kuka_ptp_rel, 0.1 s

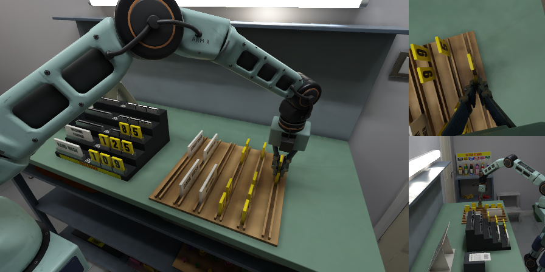R joints 34 53 -14 67 21 55 -53, 546 -421 66, 17 -1 -99, 0 -100 1, 7. Torso joints 372. Base. Camera -7 -391 505, 78 32 -53, 39 -92 1

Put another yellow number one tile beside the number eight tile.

PTP_REL {A1 -0.04, A2 -0.44, A3 -0.07, A4 -0.05, A5 -0.12, A6 0.46, A7 0.12}
GRIP(0.0)
